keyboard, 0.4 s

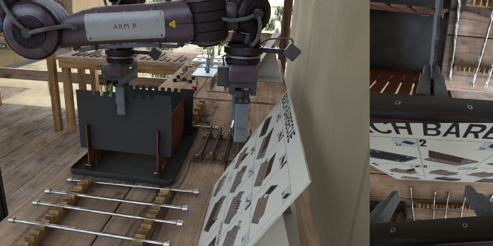R 108 238 653, 0 100 0, -8 0 -100, 110. L -151 277 854, 0 100 -1, -21 -1 -98, 3. Base. Camera 457, 1 34 94, 100 -2 0

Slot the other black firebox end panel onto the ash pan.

L> f46 x3
